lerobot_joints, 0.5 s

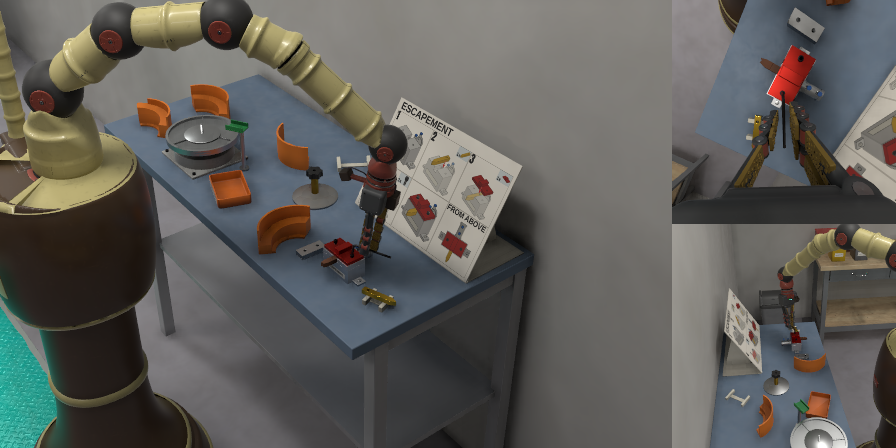R joints 40 50 22 62 3 55 12, 568 -428 105, -9 13 -99, 80 60 0, 18. Torso joints 389. Base. Camera -356 -1879 1380, 41 71 -58, 86 -51 -1
{"j1.pos": 39.6, "j2.pos": 49.7, "j3.pos": 21.5, "j4.pos": 62.3, "j5.pos": 3.1, "j6.pos": 55.1, "j7.pos": 11.8, "grip.pos": 14, "t1.pos": 389.4, "forward.pos": 0.0, "left.pos": 0.0, "turn_left.pos": 0.0}

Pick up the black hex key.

{"j1.pos": 39.6, "j2.pos": 49.9, "j3.pos": 21.8, "j4.pos": 62.4, "j5.pos": 3.2, "j6.pos": 54.1, "j7.pos": 11.6, "grip.pos": 0, "t1.pos": 389.5, "forward.pos": 0.0, "left.pos": -0.1, "turn_left.pos": 0.0}
